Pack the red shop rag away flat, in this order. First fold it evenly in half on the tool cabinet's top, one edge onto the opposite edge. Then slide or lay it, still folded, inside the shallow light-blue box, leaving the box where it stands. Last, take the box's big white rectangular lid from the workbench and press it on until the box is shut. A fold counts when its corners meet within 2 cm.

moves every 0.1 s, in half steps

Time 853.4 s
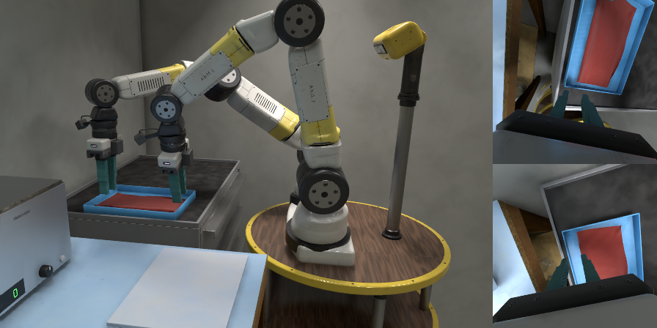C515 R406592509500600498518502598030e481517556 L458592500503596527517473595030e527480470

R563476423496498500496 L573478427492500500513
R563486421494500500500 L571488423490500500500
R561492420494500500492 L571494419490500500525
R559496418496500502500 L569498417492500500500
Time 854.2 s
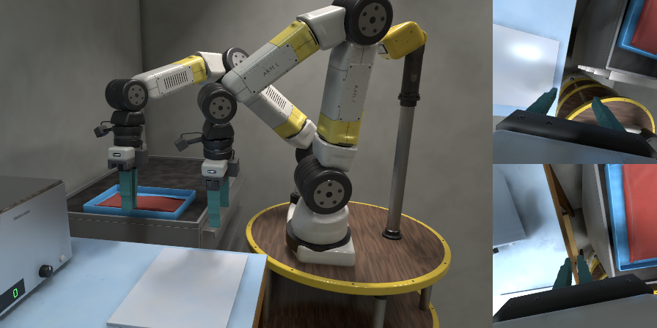C515 R431591471499600491516509598014e489509544 L487591463501599516517484597081e559479469

R547512410494500500496 L555514410492500500514
R541516408 L551516408490498500500
R537516406494500502497 L547518406490498500515
R533520404 L541520404490500500500
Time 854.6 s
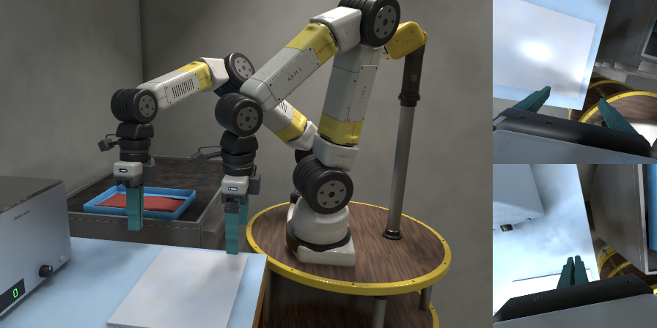C515 R440595450498599488517512598004e490513531 L497595442501599510516490598110e563479469

R527522404494498502500 L537524404488500500500
R519526402492498502500 L529528402488500500500
R511526404492500502500 L521528404488500500500
R503526416 L513526416490500502500
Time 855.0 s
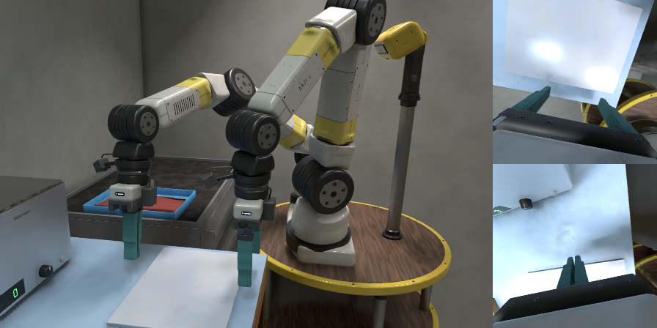C515 R443601428498599484516516597004e490523516 L503601421500600503516497599110e556479467

R499522436496500500500 L507522436492498502500
R498512464 L502514462494498500500
R500502488 L500504486
hold
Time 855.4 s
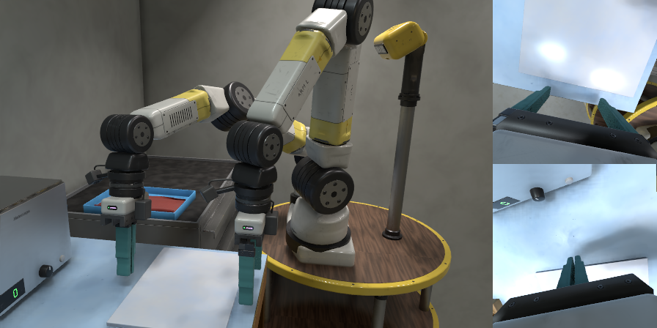C515 R442603421498598483516518597004e491531507 L503604414500600500516500599110e549479464

L502498500
hold
R502498500
hold
hold
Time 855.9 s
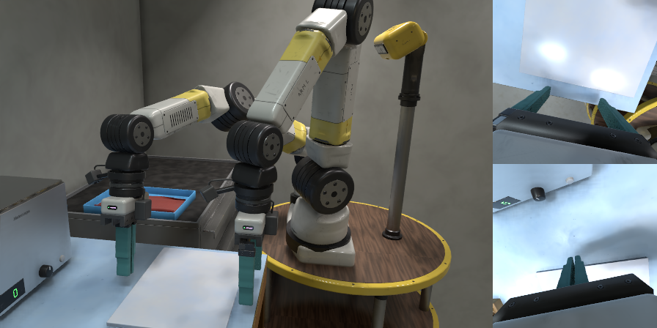C515 R442603421498598482516518597004e491531507 L503604414500600500515500599110e549479464

R506512502 L500512502
R508524502 L498524502
R508522502 L496522502
R510514502 L494514504
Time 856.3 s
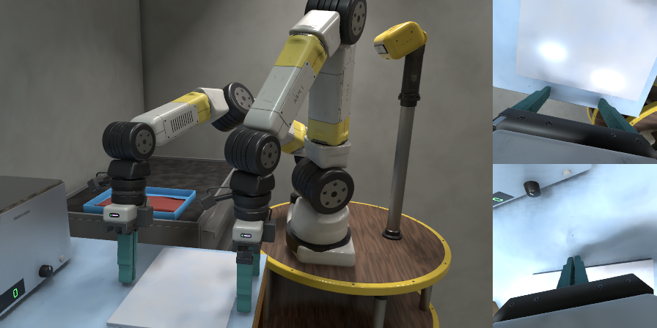C515 R443607420498598482516518597004e490532507 L502608414500600500515500599110e545479462

R514504500 L490506504
R516500500 L488500504
R516498500 L490498504
R514496504 L492496506
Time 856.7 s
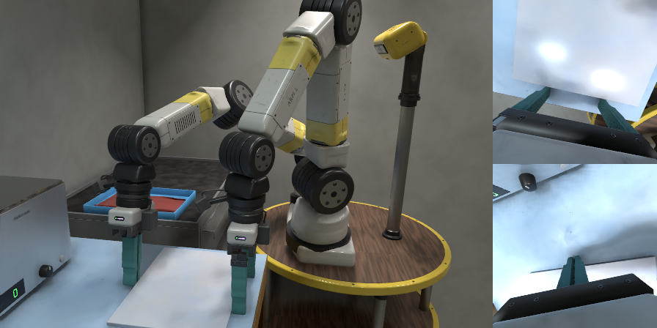C515 R445608420497598482516518597004e491530508 L500609414500600500515500599110e542480462

R514484512 L492482516
R514470526 L492468528500502502500
R514462550500508498500 L488462536500510502500
R513462570500518498500 L484462538500520504500
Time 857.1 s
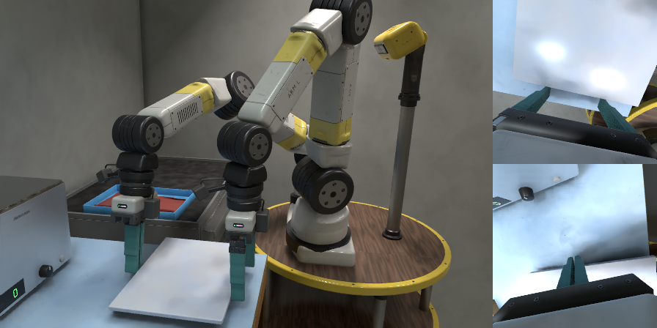C515 R444603427495598483519518597004e491523514 L499604419502600500519500598110e549479464

R511464588498526496500 L478464540500528504500
R511468598498532496500 L472466544500534504500
R509472602500534496500 L466470548500534504500
R507474602500532496500 L464474552500532504500
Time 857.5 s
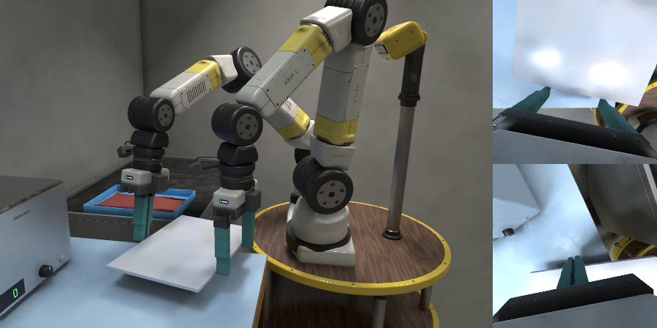C515 R443597448491598483541519589004e496507532 L495597428501600500541500591110e556479466

R505478602500530496500 L458478558500532504500
R503482602500530496500 L454482562502532502500
R501484602500530496500 L451484564502532502500
R499486602500530496500 L447486566502532504500
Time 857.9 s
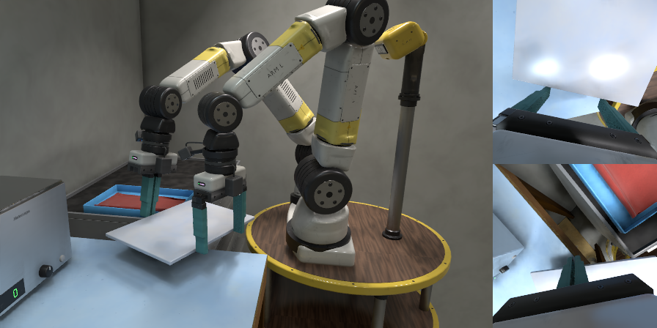C515 R441593472487598486561519577004e503497546 L487594440502600500562499579110e556479466

R497488600500530496500 L443488570502532504500
R495490600500530496500 L439490572500532504500
R491492600498530496500 L433492575502532504500
R491494600498530498500 L429492577502532504500
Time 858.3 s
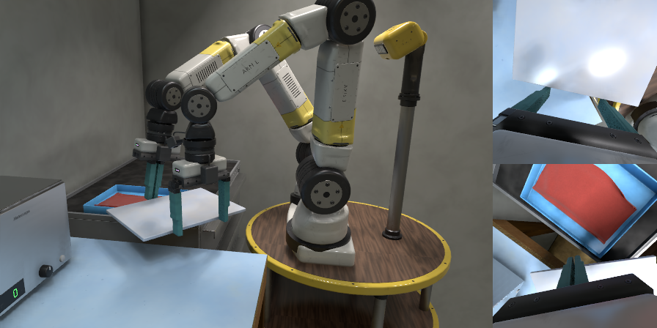C515 R438591496485598489578518560004e509491558 L474592454502600500579499562110e548479466

R489496600500532498500 L423494579502534504500
R487496598498532498500 L421496581502534504500
R483498594498532498500 L417498583502534504500
R483500590498534498500 L415498583504534504500
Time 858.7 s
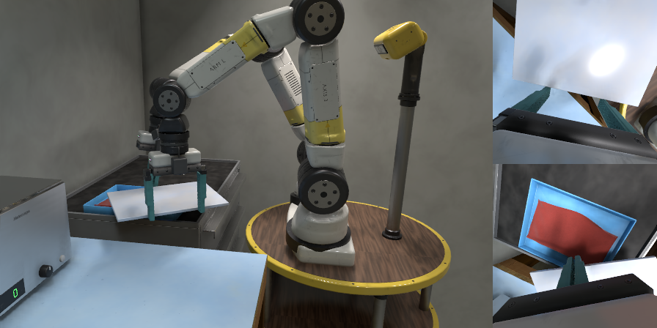C515 R433591520483598493590518539004e514489566 L457592470501600499592499540110e533479469

R483502584498534498500 L415502579504534502500
R485504578498534498500 L415504579502536502500
R485504574498534498500 L415504579502536504500
R487504568498536500500 L415504577504536504500
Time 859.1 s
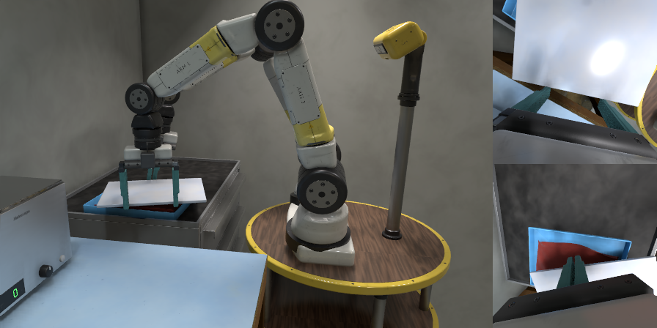C515 R428592539482598498597518513004e515488570 L439593485501600499599499514110e516483474

R492506558498536500500 L419508573504538502500
R496508550498534500500 L425510567504536502500
R498508538498528500500 L440510558504530502500
R498508526498522500500 L458508548504522502500
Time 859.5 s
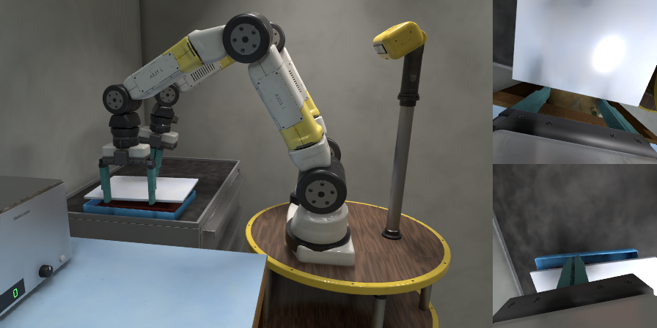C515 R427595552482598503598518488004e516488572 L423595497501600499599499488110e500490479

R500504512498512500500 L478504534504512502500
R500500500498504500500 L492500520
L500498514502502502500
hold
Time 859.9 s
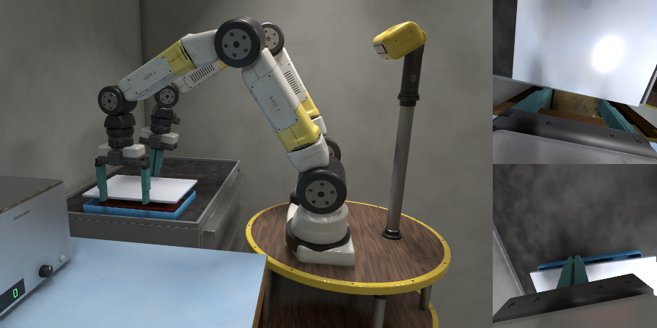C515 R427596555483598504597518482004e515489572 L419596500501600499598499482110e497492481

hold
hold
R500506488 L500506508
R498514488 L498516508
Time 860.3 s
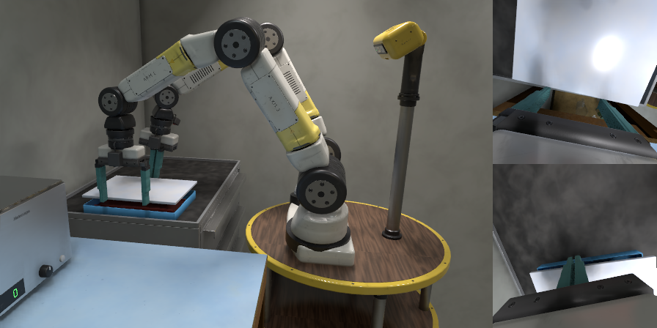C515 R426597555483598504597518482004e515489572 L419597500500600499598499482110e497492481

R496518488 L498520508
R498518488 L500518508
R500516488 L502516508
R500512490 L502512508
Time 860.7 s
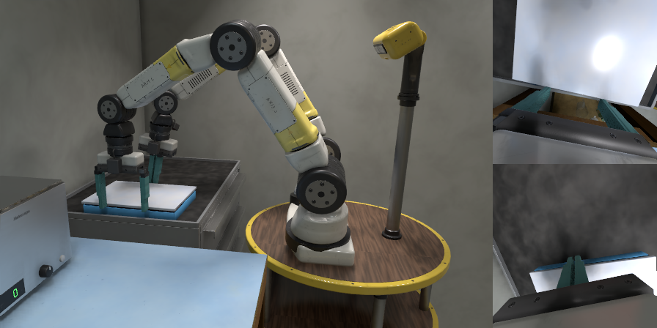C515 R426601555483598504597518482004e512490571 L418602500501600499598499482110e495493481

R502506498 L500506502
R504498506 L500498494
R504482510 L500482490
R502470504 L500470494
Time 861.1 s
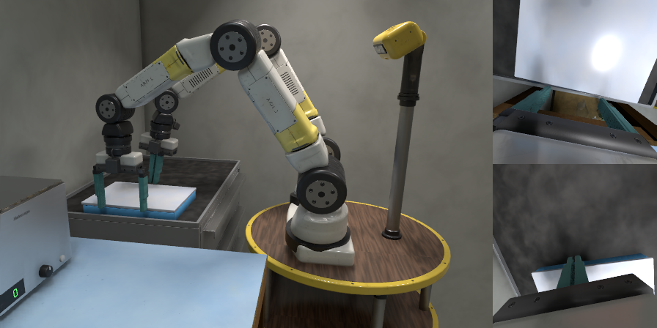C515 R426599556482598503597518482004e513490572 L418600499500600500598500482110e495493480

R498480474 L506480526
R492500448 L512500552
R494514460 L510514540
R500518486 L504518514
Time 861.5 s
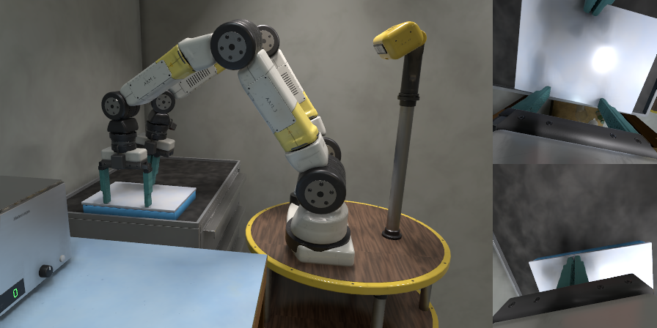C515 R424600549482598503597518482004e511491569 L419600506500600500598500482110e495493482

R502516498 L502516502
R502518500 L504520500
R502520500
R502516502 L504516500
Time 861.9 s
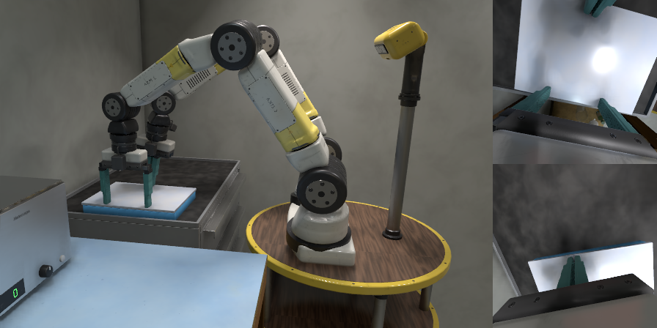C515 R424600549482598503597518482004e510491569 L419601506500600500598500482109e494493483

R502498504 L502500498
R504482512 L502484490
R510482536 L498482466
R514496552 L496494448
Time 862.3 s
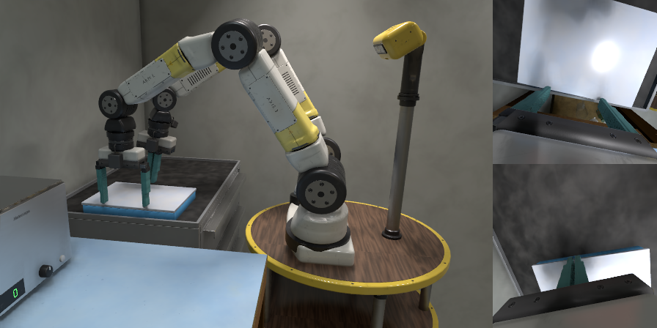C515 R425598554482598503597518482004e513490571 L418599501500600500598500482110e496492481

R508512536 L496514462
R504522508 L500522490
R500516490 L504514512
R500502482 L506502520
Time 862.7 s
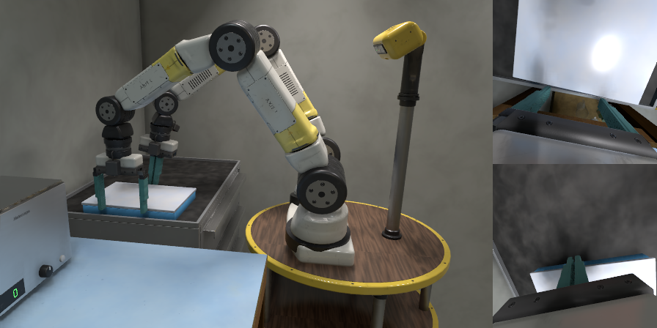C515 R426602555482598503597518482004e512490572 L418602500501600500598499482110e494493480

R500490486 L504492514
R502486492 L504486508
R502488492 L502486508
L502492508
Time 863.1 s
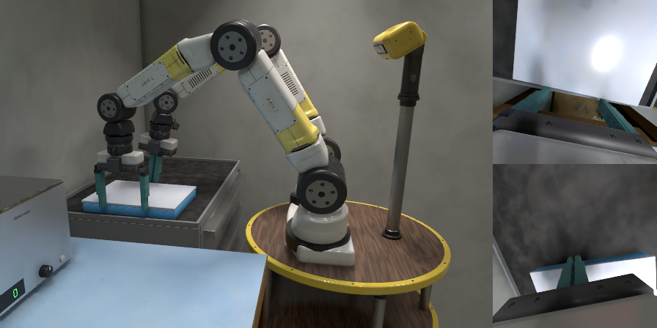C515 R426600555483598504597518482004e513490572 L418601500500600499598500482110e495493480

hold
hold
R500504492 L502504508
R502510494 L502510506
R504506502 L500508496
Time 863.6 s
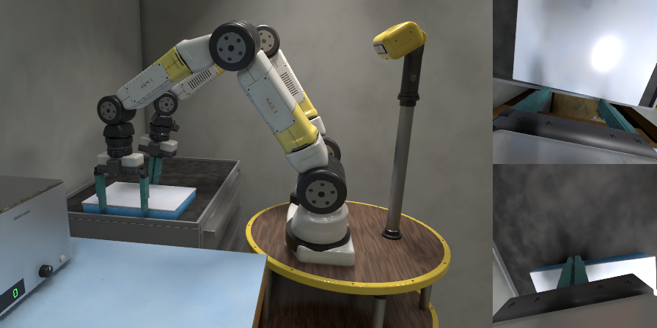C515 R426602555482598504597518482004e512490572 L418602500500600499598499482110e494493480

R506496512 L500496486
R506474518 L498474482
R504450516500500500515 L498450486
R504432514 L502432488
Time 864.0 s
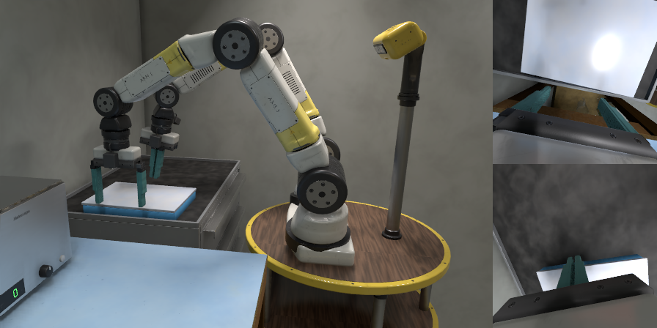C515 R426594558482598503597518482004e515489573 L417595497500600500598500482110e496492479

R504422514500500500540 L502422486
R504420514 L500420486
R504422514500500500526 L498422486
R504434514 L500434488
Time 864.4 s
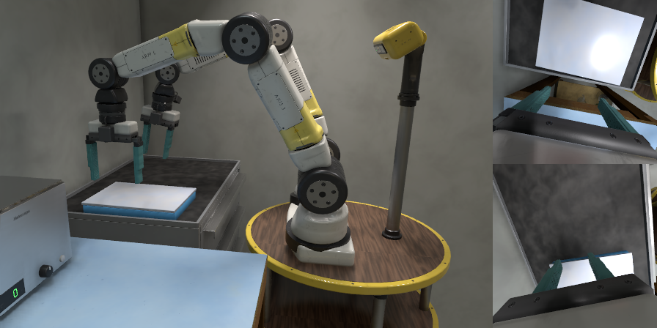C515 R427577561482598503597518482060e522486575 L417578493500600500598500482110e501489477

R504448510 L500448490
R502470506 L500470494
hold
hold
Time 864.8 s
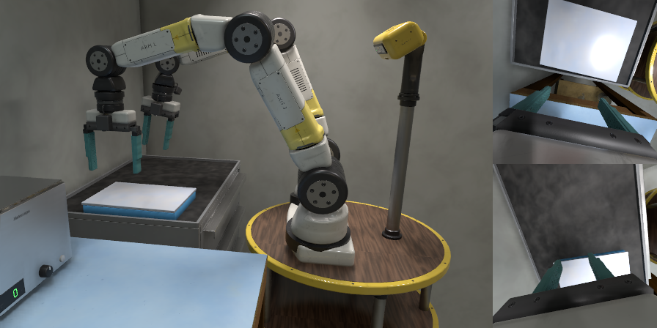C515 R427572563482598503597518482060e524485575 L416572492500600500598500482110e502489477

hold
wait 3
R502500498
hold
hold
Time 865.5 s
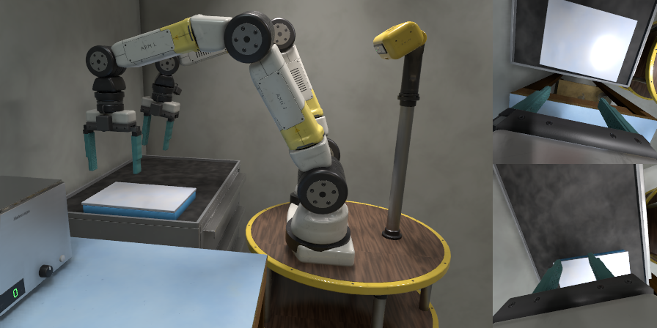C515 R427572562482598503597518482060e524485575 L417573492500600500598500482110e502489477

hold
hold
hold
hold
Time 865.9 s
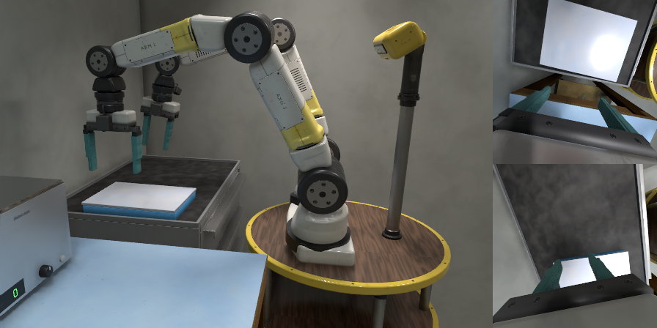C515 R427572562482598503597518482060e524485575 L417573492500600500598500482110e502489477

hold
hold
hold
hold
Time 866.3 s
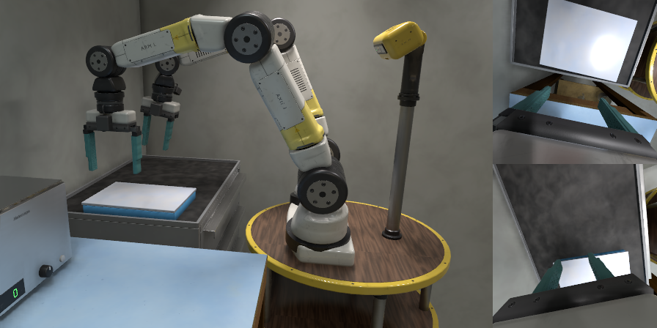C515 R427572562482598503597518482060e524485575 L417573492500600500598500482110e502489477

done
